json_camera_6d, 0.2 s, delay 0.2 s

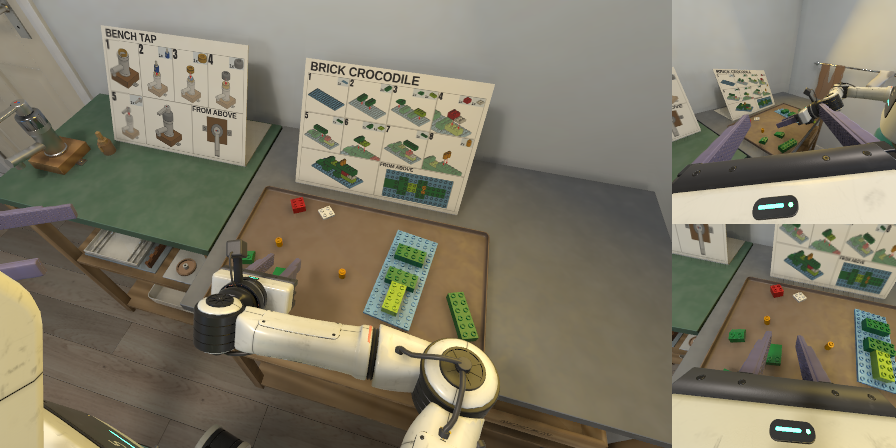R -106 79 718, 18 -20 96, 97 17 -15, 45. L -420 20 526, 96 -17 20, 26 56 -78, 128. Base. Camera 692, -1 -60 -80
{"right": {"position": [-0.106, 0.079, 0.718], "rotation": [0.136, -0.965, -0.226, 0.973, 0.173, -0.151], "gripper": 0.045}, "left": {"position": [-0.420, 0.020, 0.526], "rotation": [-0.019, -0.810, -0.586, 0.263, 0.561, -0.785], "gripper": 0.128}, "base": [0.000, 0.000, 0.000]}

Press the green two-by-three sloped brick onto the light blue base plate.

{"right": {"position": [-0.121, 0.085, 0.733], "rotation": [0.127, -0.965, -0.231, 0.979, 0.159, -0.129], "gripper": 0.045}, "left": {"position": [-0.420, 0.020, 0.526], "rotation": [-0.019, -0.810, -0.586, 0.263, 0.561, -0.785], "gripper": 0.128}, "base": [0.000, 0.000, 0.000]}
